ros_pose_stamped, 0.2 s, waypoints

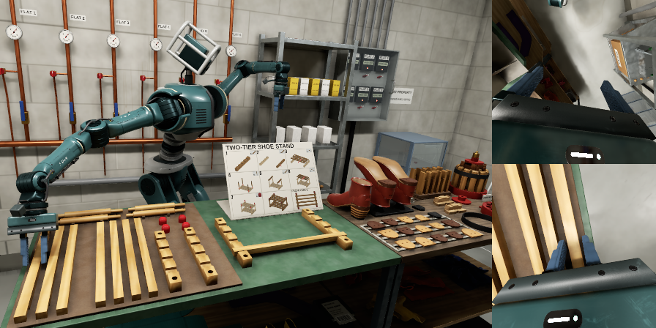R 49 -867 35, 28 -32 -90, -75 -66 0, 31. L 390 334 363, 0 0 -100, 0 100 0, 110. Base. Camera 814 -1441 578, -30 91 -28, 94 33 7
right_pose: {position: {x: 0.0492, y: -0.8672, z: 0.0345}, orientation: {x: 0.889, y: -0.402, z: 0.199, w: 0.089}}
right_gripper: {position: 0.0312}
left_pose: {position: {x: 0.3900, y: 0.3341, z: 0.3634}, orientation: {x: -0.001, y: 1.000, z: 0.000, w: 0.000}}
left_gripper: {position: 0.1100}
base: {forward: 0.0000, left: 0.0000, turn_left: 0.000}

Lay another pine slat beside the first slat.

right_pose: {position: {x: 0.0496, y: -0.8670, z: 0.0269}, orientation: {x: 0.890, y: -0.401, z: 0.199, w: 0.089}}
left_pose: {position: {x: 0.3900, y: 0.3344, z: 0.3632}, orientation: {x: -0.001, y: 1.000, z: 0.000, w: 0.000}}
